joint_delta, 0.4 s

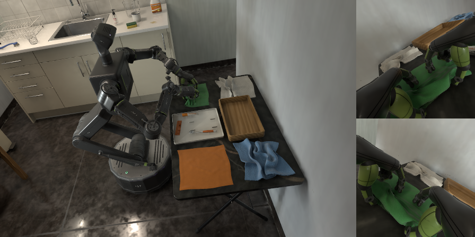R joints 54 32 -65 117 29 -71 65, 485 -12 22, 12 28 -95, 96 23 19, 55, tips 15 11 125, 24 81 125, 6 81 126, -10 40 66, -21 39 59. L joints 58 47 -69 121 36 -61 66, 482 78 22, 11 -29 -95, -96 23 -18, 56, tips 15 -11 125, 24 -82 126, 6 -82 125, -10 -40 66, -21 -39 59. Torso joints 254. Base. Camera 547 -1335 1029, -10 74 -66, 99 0 -15

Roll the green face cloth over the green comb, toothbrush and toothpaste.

R499500499500498501500492t500499500i500491500m500490500r500500500l500500500 L497500499501494503502493t500501500i500509500m500509500r500500499l500500500 B500500500
